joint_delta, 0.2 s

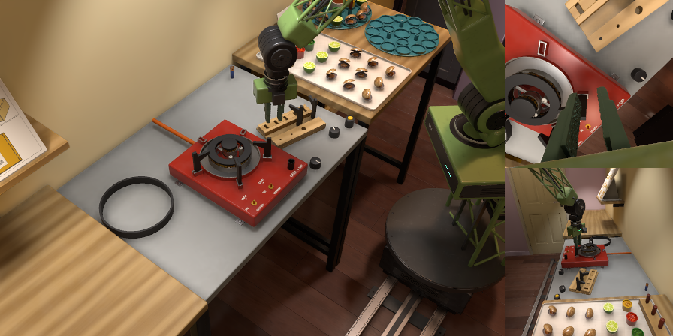R joints -9 25 113 0 42 89, 730 106 978, 1 0 -100, -98 -18 -1, 24. Torso joints 545. Base. Camera 847 1260 1998, -3 -69 -72, -100 5 0

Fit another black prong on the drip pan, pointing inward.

R524487532501481390500 B500500500
